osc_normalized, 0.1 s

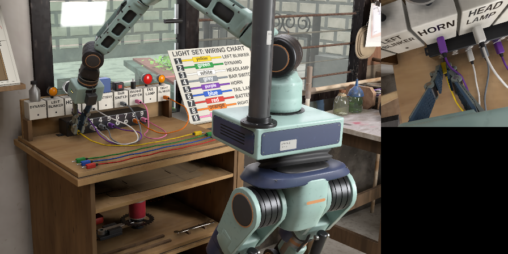R 570 401 54, 43 8 -90, 16 -99 -1, 12. Camera -1146 883 530, 85 -45 -26, -46 -89 1

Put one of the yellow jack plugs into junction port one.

[0.030, 0.006, 0.001, 0.000, 0.000, 0.000, 1.00]
